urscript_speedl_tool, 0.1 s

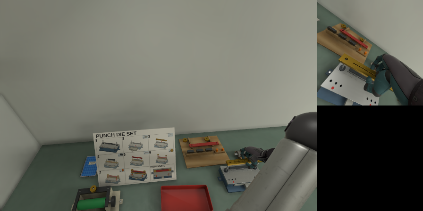R 458 730 453, -7 100 -1, -10 0 100, 11, tips 17 29 107, 18 66 108, 6 45 63, -10 43 55, -22 42 51. Base. Camera 846, 0 61 79, 100 0 0

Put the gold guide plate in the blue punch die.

speedl(in_tool([0.002, 0.000, 0.022, 0.00, 0.00, 0.00]), a=5)
rq_move(255)
set_thumb([0.000, 0.000, 0.000])
set_index([0.000, 0.000, 0.000])
set_middle([0.000, 0.000, 0.000])
set_ring([0.000, 0.000, 0.000])
set_little([0.000, 0.000, 0.000])
set_base([0.000, 0.000, 0.00])
